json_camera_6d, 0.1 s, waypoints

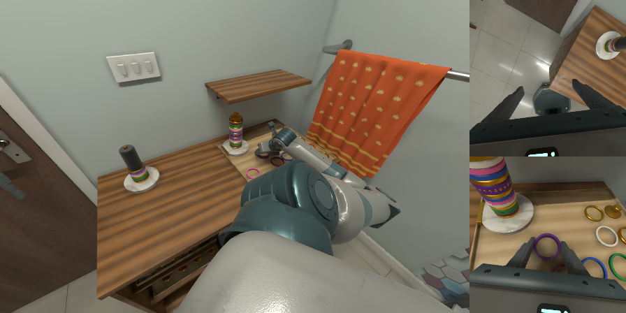R 152 -23 905, -15 16 97, 97 -15 18, 67. L -494 120 315, 0 75 66, 40 -60 69, 128. Base. Head -66 41. Camera 604, 0 -75 -66
{"right": {"position": [0.152, -0.023, 0.905], "rotation": [-0.178, -0.975, 0.136, 0.972, -0.152, 0.180], "gripper": 0.067}, "left": {"position": [-0.494, 0.120, 0.315], "rotation": [-0.917, -0.263, 0.301, 0.399, -0.603, 0.690], "gripper": 0.128}, "base": [0.000, 0.000, 0.000], "head": [-1.160, 0.718]}

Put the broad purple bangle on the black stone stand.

{"right": {"position": [0.153, -0.023, 0.905], "rotation": [-0.184, -0.974, 0.135, 0.970, -0.157, 0.187], "gripper": 0.056}, "left": {"position": [-0.493, 0.120, 0.315], "rotation": [-0.917, -0.263, 0.300, 0.399, -0.604, 0.690], "gripper": 0.128}, "base": [0.000, 0.000, 0.000], "head": [-1.157, 0.718]}
